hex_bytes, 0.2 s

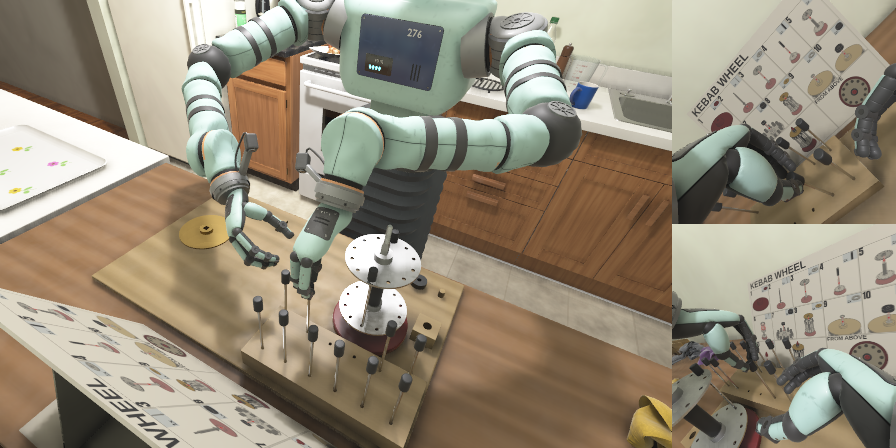R -62 391 425, 87 43 -23, -34 18 -92, 40, tips 13 13 105, 18 66 105, 3 66 105. L -10 381 344, 0 100 0, 40 0 92, 11, tips 12 -28 105, 18 -51 106, 3 -52 105. Base. Camera 541, 5 62 78, 100 -7 0

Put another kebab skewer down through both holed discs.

8008008008008008007FC800800800800800800800800800805802831800800800FEF8017C97F380083B7F480082F800800800800
